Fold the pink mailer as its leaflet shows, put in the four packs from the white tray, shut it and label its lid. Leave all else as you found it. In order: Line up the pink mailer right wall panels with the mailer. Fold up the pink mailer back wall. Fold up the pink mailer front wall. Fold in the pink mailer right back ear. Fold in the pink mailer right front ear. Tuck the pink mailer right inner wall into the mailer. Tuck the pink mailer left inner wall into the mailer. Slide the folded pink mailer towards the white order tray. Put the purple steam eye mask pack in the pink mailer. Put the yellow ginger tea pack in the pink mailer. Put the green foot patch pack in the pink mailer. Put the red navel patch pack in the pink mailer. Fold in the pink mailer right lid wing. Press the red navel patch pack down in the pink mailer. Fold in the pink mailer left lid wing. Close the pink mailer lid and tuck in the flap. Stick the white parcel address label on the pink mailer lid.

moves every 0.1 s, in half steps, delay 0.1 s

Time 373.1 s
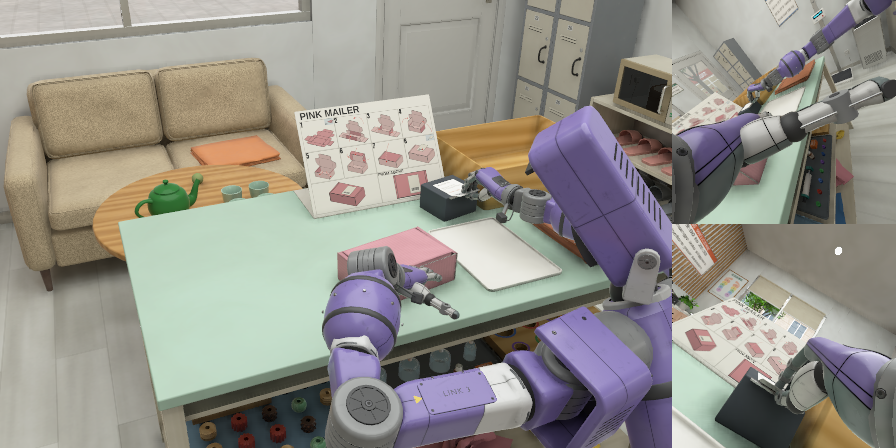C529 R588695643459564565465423554000t515539623i521552625m503553625r487551621e678682556 L536691501509598515447517417096t622499531i526359600m504350605r483357600e508663403

R497454504i499495498m501496498r500499500e500464504
R497450504e498464505
R500444500e502462504
R504442494m500497499
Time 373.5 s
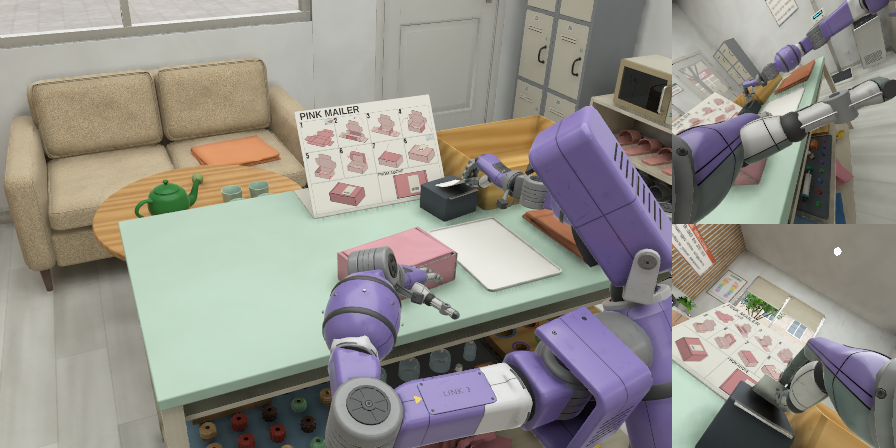C529 R587685644459564565465423554000t515540623i521552624m504552624r488549621e678676557 L536691501509598515447517417096t622499531i526359600m504350605r483357600e508663403

R512434483
R516434474
R515448477
R510464484
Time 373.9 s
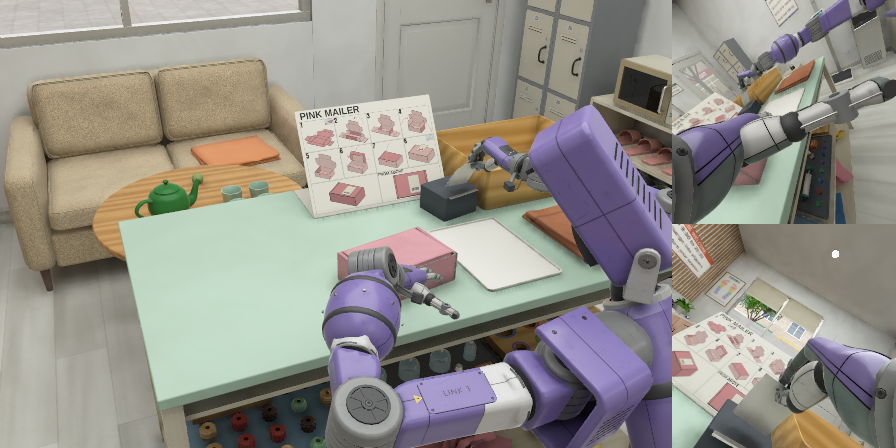C529 R590672640459564565466423554000t515540623i521552624m504551625r488549621e681668556 L536691501509598515447517417096t622499531i526359600m504350605r483357600e508663403

R504482494
hold
hold
hold
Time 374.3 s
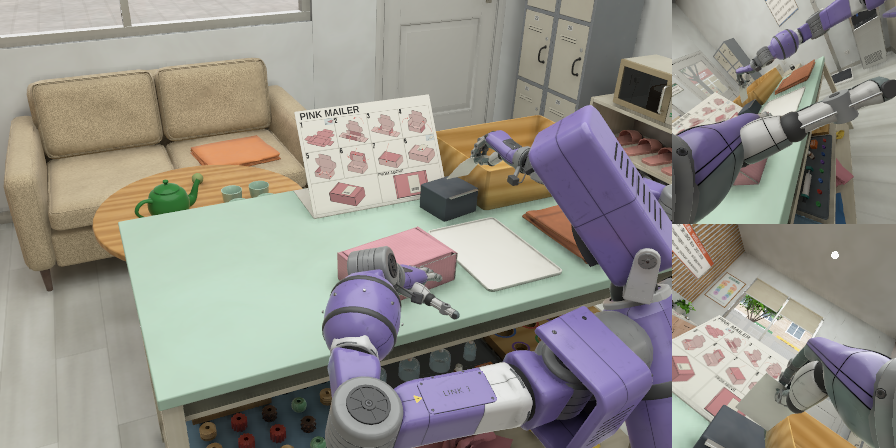C529 R591669639459564564465423554000t515540623i521552624m504551625r488549621e683665556 L536691501509598515447517417096t622499531i526359600m504350605r483357600e508663403

R490500485 L492500511
R476502465503500501500e498502501 L482502522500502500500
R457504441504500503500e492508502 L468504539500504500500
R445506422505500502500e484514504 L455504554502504499500
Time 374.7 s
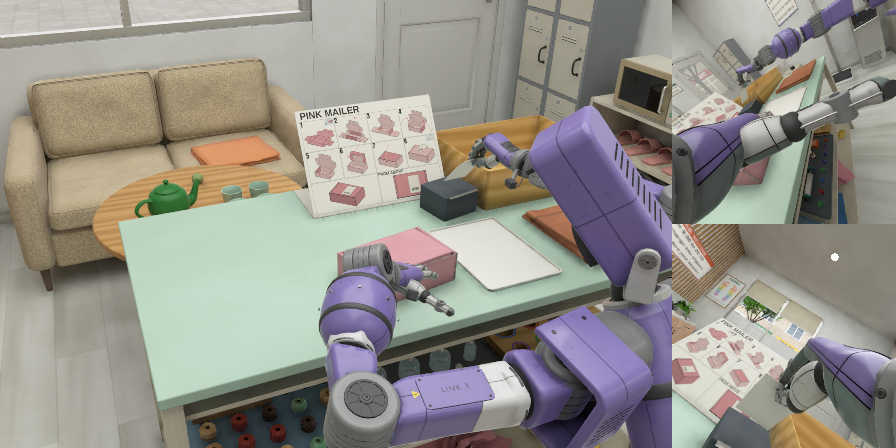C529 R588669634458563565466423553000t515540623i521552624m504551625r488549621e683666556 L533691504509598514446517417096t622499531i526359600m504350605r483357600e508663405

R437506411506500504500e474514506 L449506564502504499500
R435510412504500504500e468514507 L449506564502506499500
R434508408504500504500e457514508 L446504565502506499500
R436506409505500502500e454512507 L447504565503506501500
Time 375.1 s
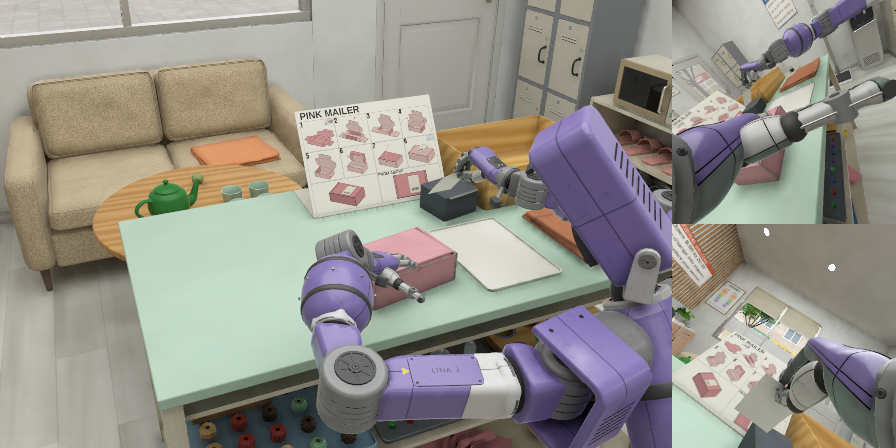C529 R575670615457560568468420550000t515540623i521552624m504551625r488549621e679669557 L523692517511598515443519420096t622499531i526359600m504350605r483357600e505661418

R436506409505500502500m500496498e447512506 L447506565503504501500
R438506413506500504500e437512505 L449506564501504502500
R435508412e429512502 L447504565501504502500
R434508410504500503500e423512498 L447506567502504499500
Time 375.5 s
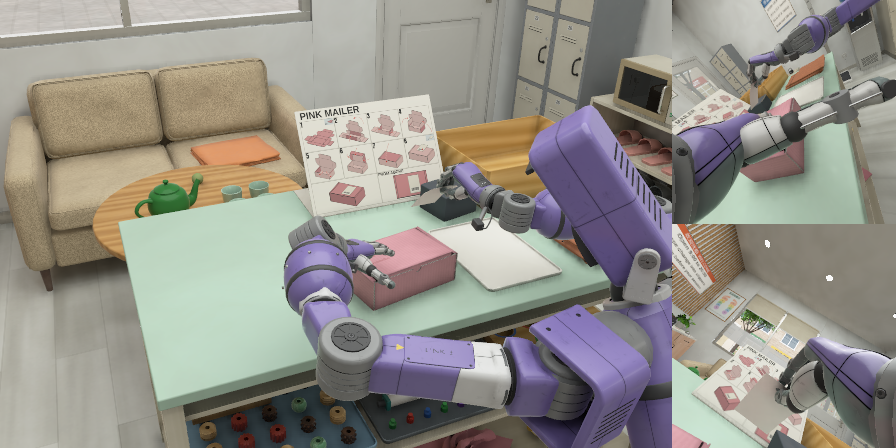C529 R561671596456556570470417547000t515540623i521552624m503551624r488549621e668671558 L512693530512598515440519422096t622499531i526359600m504350605r483357600e504661433

R436506409506502504500e417510495 L447506565502504499500
R436508409506502504500e414510489 L450506561503504501500
R438508413505500502500e416510484 L464504545501504502500
R442510415505500502500e418512479 L476500532
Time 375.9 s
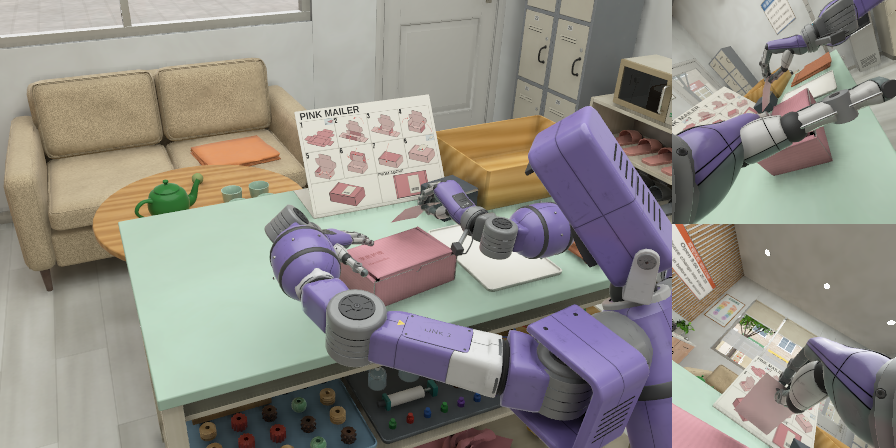C529 R548672577455552572473415544000t515540623i521552624m503551624r488549621e651674557 L501695543514598516438521425096t622499531i526359600m504350605r483357600e507661452

R459524440e442518482 L488500515
R478536471501500502500e470522488
R494546487e493524495 L500500500501500502500
R501546493e501522497
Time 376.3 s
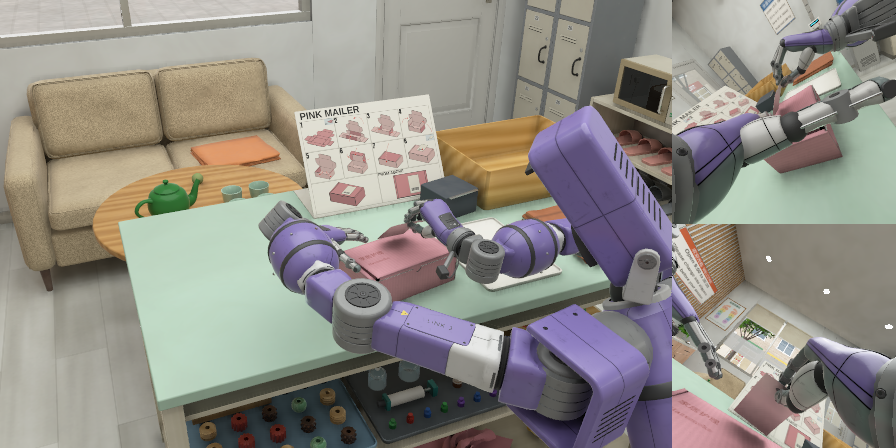C529 R541678567454550574474413543000t515540623i521552624m503551624r488549621e638677554 L499695546513598516437521425096t622499531i526359600m504350605r483357600e510661459

R506546490
R509544487
R511540486
R509534487t499505499m501496498
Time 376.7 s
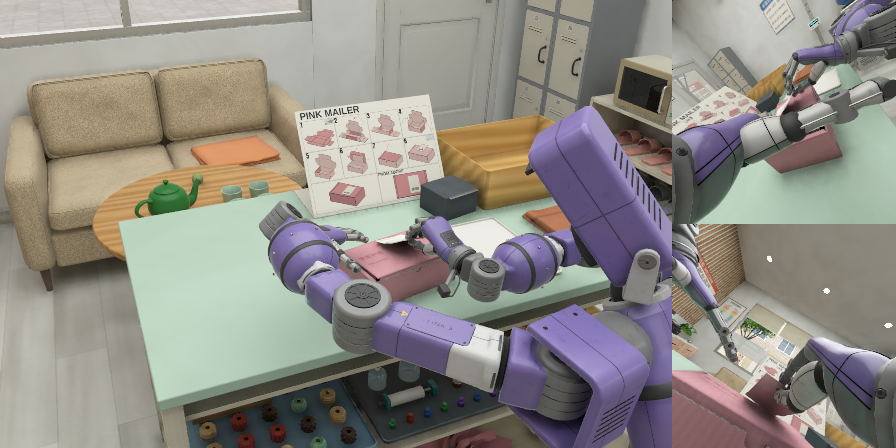C529 R542687564454550573474413543000t515540623i521552624m503551624r488549621e639682553 L499695546513598516437521425096t622499531i526359600m504350605r483357600e509661459

R508526489
R504516494
R501508497
Rt500507498i500494499
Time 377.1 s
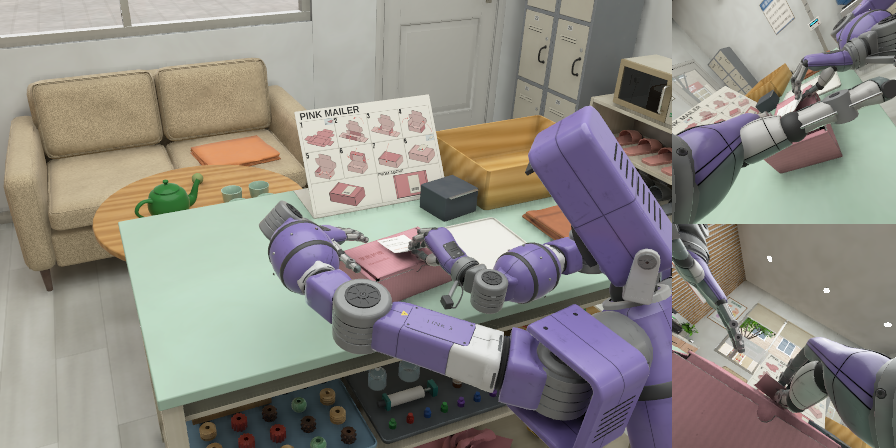C529 R544692562454550573474413543000t515540624i521552624m504551624r488549621e639686552 L499695546513598516437521425096t622499531i526359600m504350605r483357600e509661459

hold
R500500500
R502500499 L501500502
R504500500500496500500 L510502506
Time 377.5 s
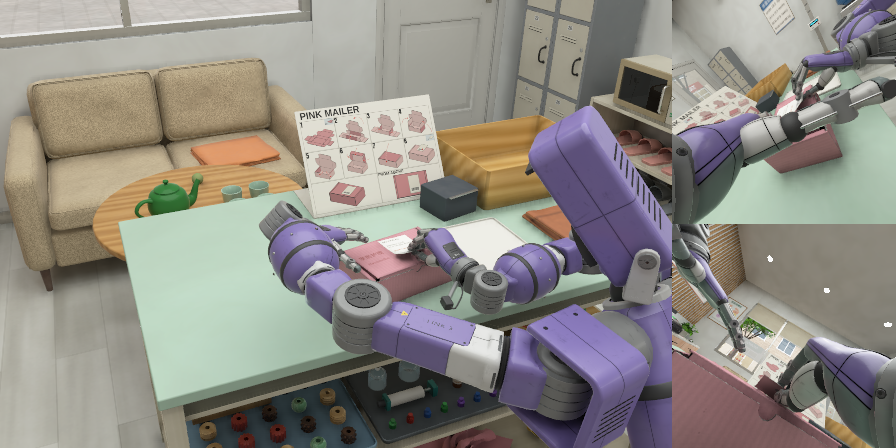C529 R544692562454550573474413543000t515539624i521551625m504550624r488549621e639686552 L499695546513598516437521425096t622499531i526359600m504350605r483357600e509661459

R506500499500492500500 L522506513
R507500501500490500500e520490508 L542510526
R507500501500492500500 L558514536
L564518539
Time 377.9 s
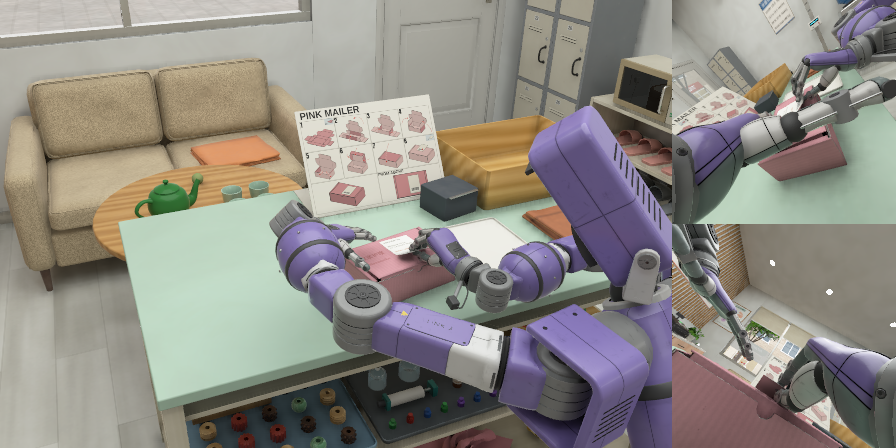C529 R544692562450550571471413541000t515539624i521551625m504550624r488549621e642686553 L505696550513598516437521425096t622499531i526359600m504350605r483357600e510662460

R502502499500498500500t500509497i499494498m500496498 L567518540500502500500
L555518533e508502521
L541524524
L520528512
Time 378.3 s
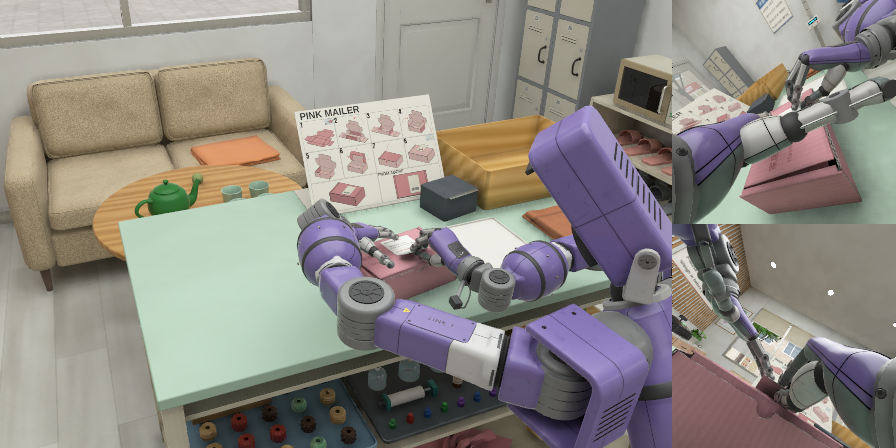C529 R545692562449550570471413540000t515540624i520551626m504550624r488549621e644685554 L518700558513598515436520426096t622499531i526359600m504350605r483357600e511663463

L506530504
L500532500
L500530500
L500526500
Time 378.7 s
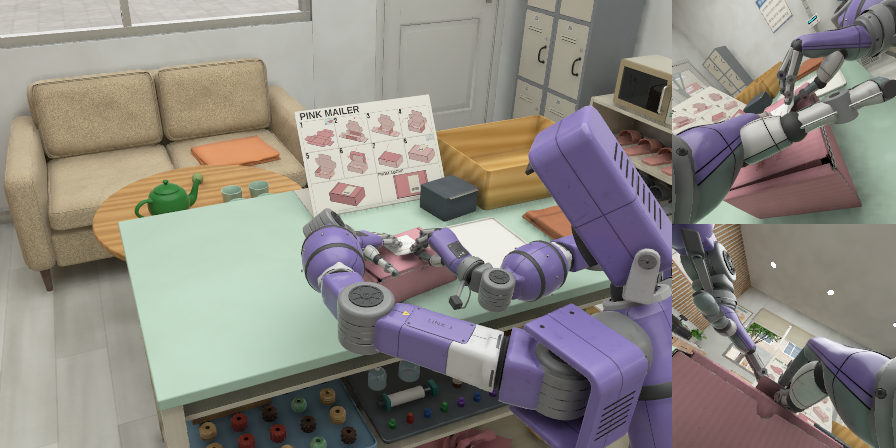C529 R545692562449550570471413541000t515540624i520551626m504550624r488549621e644685554 L519706559513598516436521426096t622499531i526358599m504348602r483357600e511666464

L500524500m500504505
L500522500i500504504m500506507r500500499
R502498499 Li500506506m500507508r499500499
L502516499i500508508m500509510
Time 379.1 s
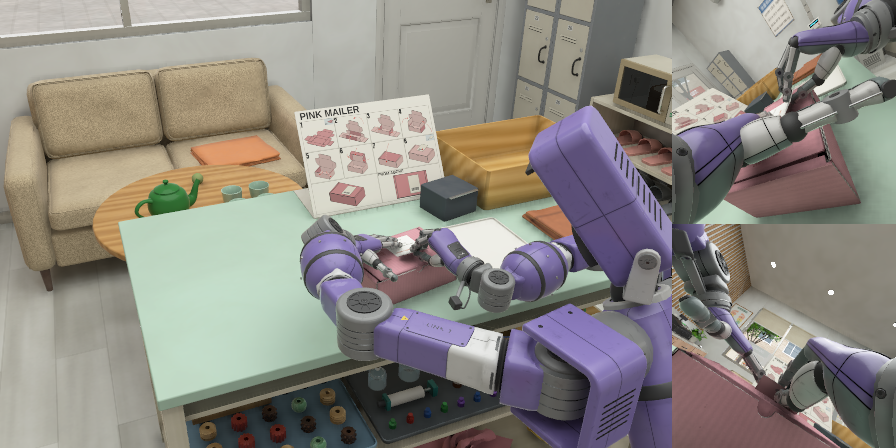C529 R545693562449550570471413541000t515539624i520551626m504550624r488549621e644685554 L519708559515597519437524426096t622499531i527357597m505346601r483356598e511668463

Li500507507m500511511r499503503
Li500505506m499511511r500502503
Lm499511511r500501502
R500500500 Li499504505m499511511r501501501
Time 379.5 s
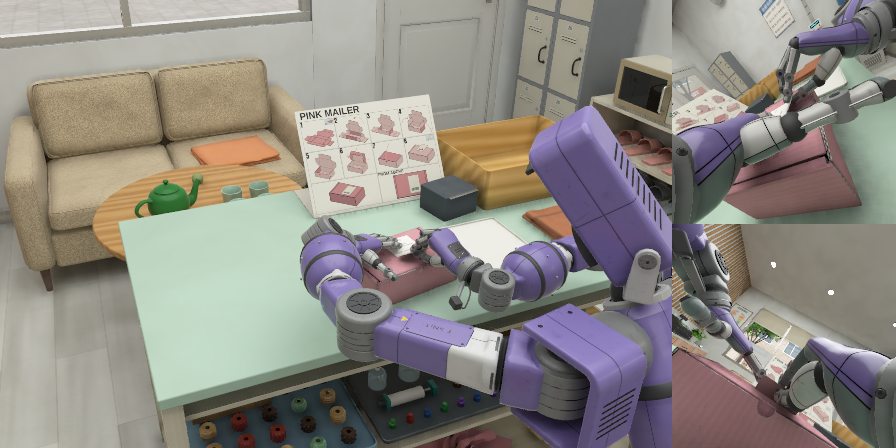C529 R545693562449550570471413541000t515539624i520551626m504550624r488549621e644685554 L520707559516597520437525427096t622499531i527358599m504347603r482357599e511668463

Lr502501501
Li499505505m499510510r502501502
Li499501501m499509509r502501502
Rt500508498m501497499 Li500497497m499508508r501502502
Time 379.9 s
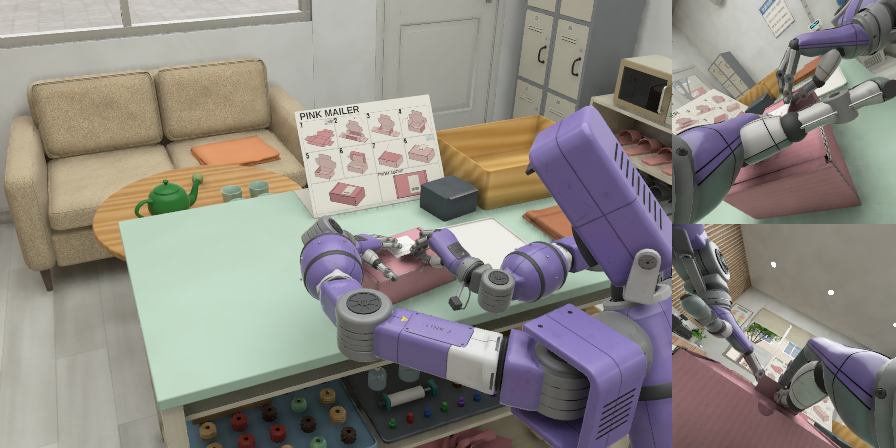C529 R545693562449550570471414541000t515539624i520551626m504550624r488549621e644685554 L520707559516597520437525427096t622499531i526359600m504348603r483357600e511668463

Rt500504499i500497499m500499499 Li500496495m499507507r500499498
Rt500499500i500501500m499500500 Li500496495m499506506r499496495
R500498500m500501500r500501500 Li500499498m499506506r498498496
Rt500499500i500502500m500502500r500503500 Li500503503m499507508r498500499
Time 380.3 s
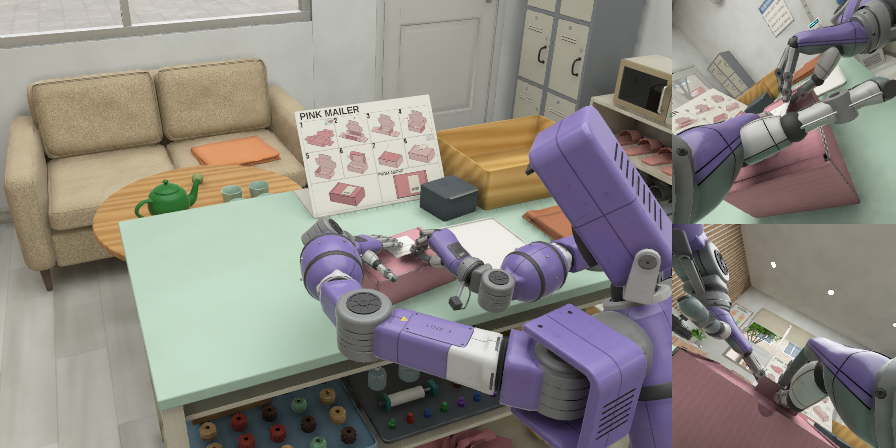C529 R545693562449550570471413541000t515538625i520552625m503550624r488549621e644685554 L519708559515597519437524426096t622499531i526355595m504346601r483354596e511668463

Rt500499499i500503500m500503500r500504500 Li500504504m499510510r500503503
Rt500497499i500505500m500505500r500505500 Li500503504m500511512r501503504
Rt500492499i500510500m500510501r500511500 Li500505506m500511512
Rt500492499r500509500 Lm500511512r501504505
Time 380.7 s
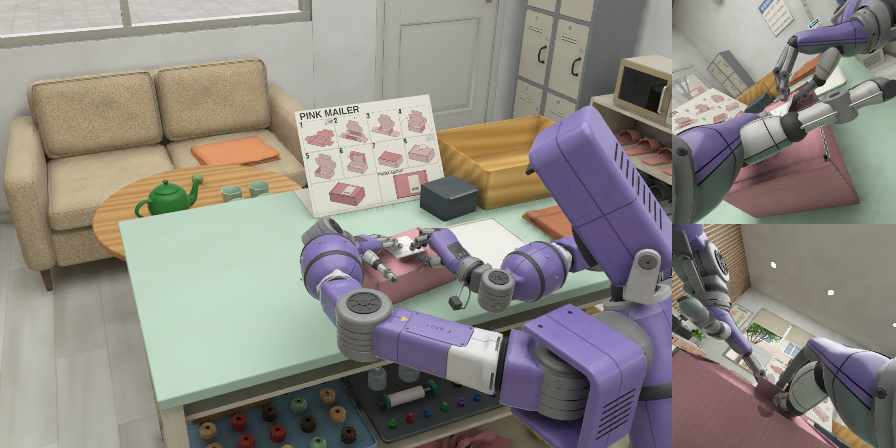C529 R545693562449550570471413540006t515534624i520556625m504555624r488554621e644685554 L519708559515597519437524426096t622499531i526357598m504346602r482356598e511668463

Rm500506501r500507501 Li500506507m500509509r501504505
Rt500496500 Li500506506m499504505r502504505
R502500499 Lm499501500r502504505
R502498499 Li500500499m499499499
